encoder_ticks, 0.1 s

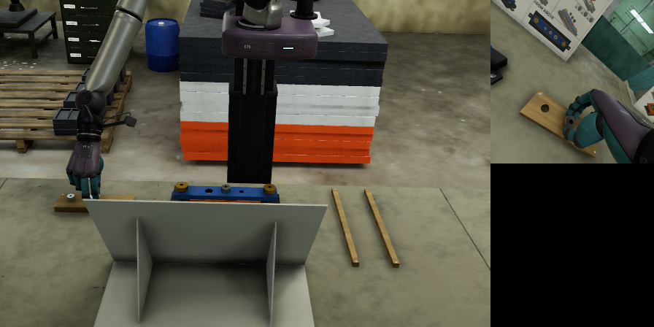R joints 59 81 16 63 46 22 -99, 532 -414 32, 0 0 -100, 100 0 0, 21, tips 15 29 124, 23 64 125, 6 65 125, -9 41 58, -21 40 53. Torso joints 862. Base. Camera 1648 -75 771, -87 3 -49, 1 100 4
2717,2971,2226,2762,2567,2301,917,21,15,29,124,23,64,125,6,65,125,-9,41,58,-21,40,53,862,0,0,2048

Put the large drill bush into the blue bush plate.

2717,2939,2222,2786,2565,2306,928,6,16,40,121,22,58,123,6,59,123,-10,42,56,-21,41,52,862,0,0,2048
